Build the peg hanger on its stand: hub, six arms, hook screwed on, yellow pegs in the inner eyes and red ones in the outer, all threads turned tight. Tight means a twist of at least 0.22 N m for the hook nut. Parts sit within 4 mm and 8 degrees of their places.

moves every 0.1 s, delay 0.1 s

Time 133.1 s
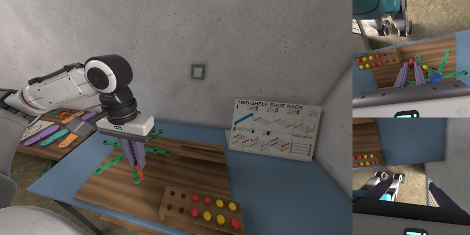C534 R597561244500600500589500455128e625526182 L465581307501600499407501538020e394537309

L489512507501510501500
L497510502
L500506500
hold
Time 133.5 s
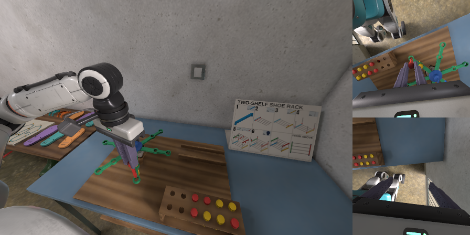C534 R597561244500600500589500455128e625526182 L462585309500600500411500546020e390539307

hold
hold
L500503500
L500508500
L500518500
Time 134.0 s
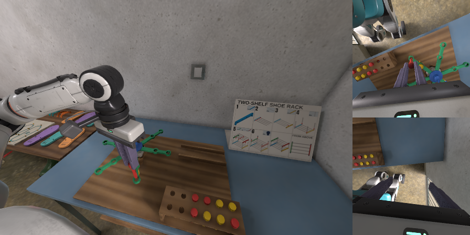C534 R597561244500600500589500455128e625526182 L462588309500600500411500546020e390540306

L501526500
L500530500
L500529500500500500500
L500522500
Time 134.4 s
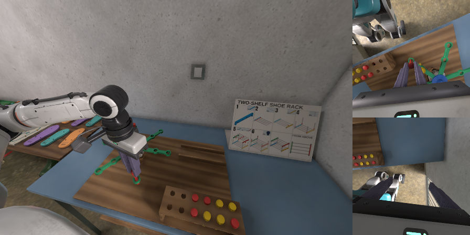C534 R597561244500600500589500455128e625526182 L462599308500600500411500546020e389543305

L500514500
L500507500
hold
hold
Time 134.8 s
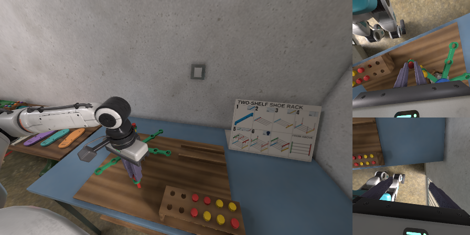C534 R597561244500600500589500455128e625526182 L462603308500600500411500546020e388544304

hold
L500499500500500500516
hold
hold
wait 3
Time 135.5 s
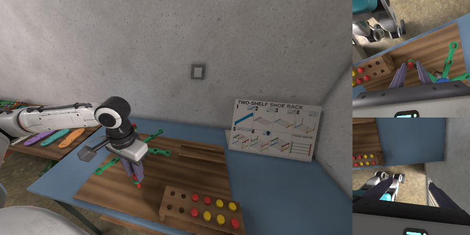C534 R597561244500600500589500455128e625526182 L462603308500600500411500546036e388544305

L500495500
L500486500
L506482497500502500500
L516486493500505500500
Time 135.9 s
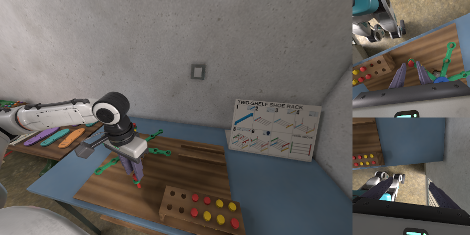C534 R597561244500600500589500455128e625526182 L463598308500600500412500547036e389543306

L531493488500508500500e534497528
L546499482500511500500
L556503477500513500500
L559507475499514500500
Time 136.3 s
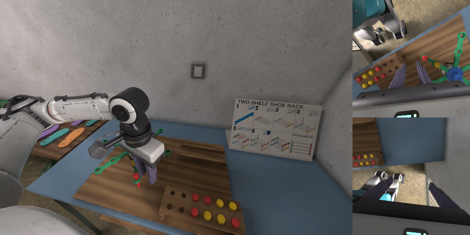C534 R597560244500600500589500455128e625525183 L482596300499600500420499560036e411542320

L559509475499514500500
L559511475499514499500
L559513476500514499500
L557515476500514499500
